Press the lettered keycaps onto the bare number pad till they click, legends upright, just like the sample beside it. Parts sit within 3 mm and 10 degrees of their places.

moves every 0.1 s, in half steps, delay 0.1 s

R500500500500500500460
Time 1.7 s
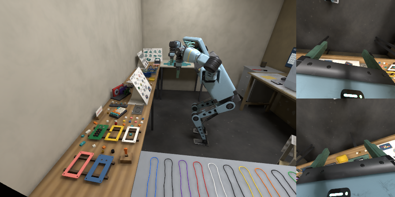C528 R567593657500600500473500404110e616562713 L566598553499600500472500404110e614559495

R512502505500498500460
R533504512500496500460
R555524523500496500460
R576558532500494500460
R586582535500492498460e539534578
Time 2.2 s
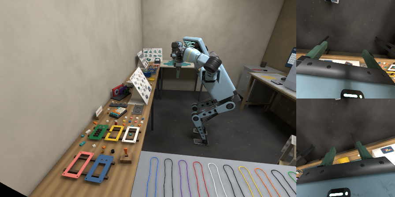C528 R576598661499600500475500403059e619563719 L566598553499600500472500404110e614559495

R586590533500492498500e540536572
R582594531500492498500e536542564
R580596531500492498500e536546560
R570588528500492500500e533542548
R553572521500494500500e524536535
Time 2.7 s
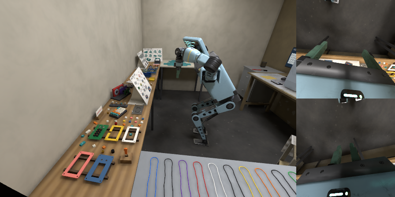C528 R599623670500600500483500401026e629574739 L566598553499600500472500404110e614559495

R537552514e517524523
R522532507500498498500
R510516503
R502506502
hold
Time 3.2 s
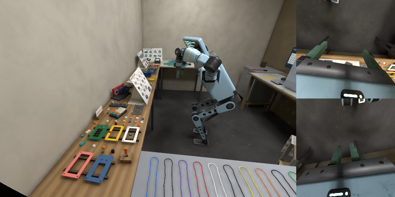C528 R606634673500600500485500401026e634580745 L566598553499600500472500404110e614559495

hold
B501500500
B506500503
R500500500 B514501507
B525501511
B535502515
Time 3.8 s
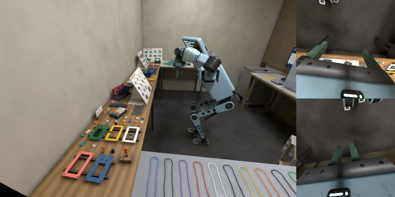C528 R602634672500600500487500401026e630580745 L564598553499600500473500404110e613559495

B543502519
B549503522
B555503525
B561504528
B565504529
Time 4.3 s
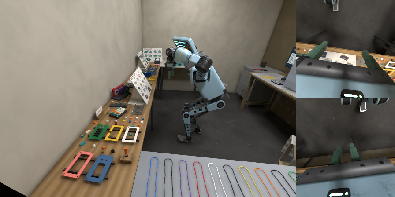C528 R571634671500600500495500400026e596580745 L543598548499600500482500402110e598559495

B566504530
B566504530
B566505530
B564505529
B560504527
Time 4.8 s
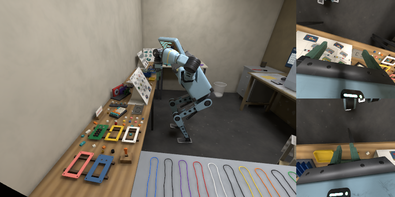C528 R528634664500600500507500400026e545580741 L514598539499600500493500400110e576559492

B555503525
B549503522
B542502519
B533501515
B524501511
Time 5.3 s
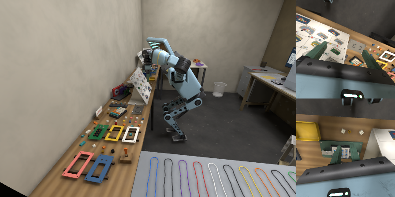C528 R497634656500600500515500401026e505580733 L494598530499600500502500400110e558559489

B515501507
hold
hold
hold
hold
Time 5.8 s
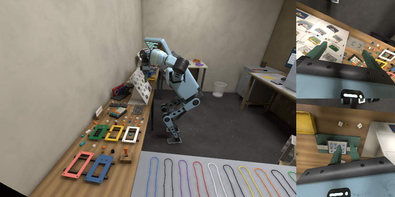C528 R492634654500600500517500401026e495580731 L491598528499600500503500400110e554559487

hold
hold
hold
R502500498500498500500
R509504485500490500500
R520514471500478500500
